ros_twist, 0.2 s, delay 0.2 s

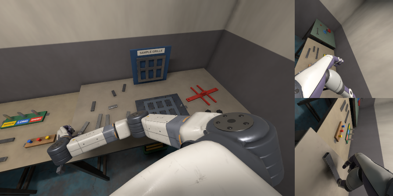R 581 114 40, 47 -53 -70, 75 66 1, 22, tips 15 21 124, 15 72 126, 7 43 74, -10 40 66, -22 39 59. L 572 183 463, 85 -51 -10, -48 -85 20, 96, tips 15 12 123, 21 -106 124, 4 -106 125, -13 -107 122, -28 -104 102. Base. Head -37 48. Camera 113 -47 643, 54 -40 -74, -60 -80 0

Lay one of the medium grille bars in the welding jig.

right_twist: {linear: {x: -0.003, y: 0.000, z: -0.057}, angular: {x: -0.02, y: 0.01, z: 0.02}}
right_gripper: {position: 0.022}
right_thumb: {thumb_x: 0.000, thumb_y: 0.000, thumb_z: 0.000}
right_index: {index_x: 0.000, index_y: 0.000, index_z: 0.000}
right_middle: {middle_x: 0.000, middle_y: 0.000, middle_z: 0.000}
right_ring: {ring_x: 0.000, ring_y: 0.000, ring_z: 0.000}
right_little: {little_x: 0.000, little_y: 0.000, little_z: 0.000}
left_twist: {linear: {x: 0.000, y: 0.000, z: 0.000}, angular: {x: 0.00, y: 0.00, z: 0.00}}
left_gripper: {position: 0.096}
left_thumb: {thumb_x: 0.000, thumb_y: 0.000, thumb_z: 0.000}
left_index: {index_x: 0.000, index_y: 0.000, index_z: 0.000}
left_middle: {middle_x: 0.000, middle_y: 0.000, middle_z: 0.000}
left_ring: {ring_x: 0.000, ring_y: 0.000, ring_z: 0.000}
left_little: {little_x: 0.000, little_y: 0.000, little_z: 0.000}
cmd_vel: {linear: {x: 0.000, y: 0.000}, angular: {z: 0.00}}
head: {pan: 0.00, tilt: 0.00}
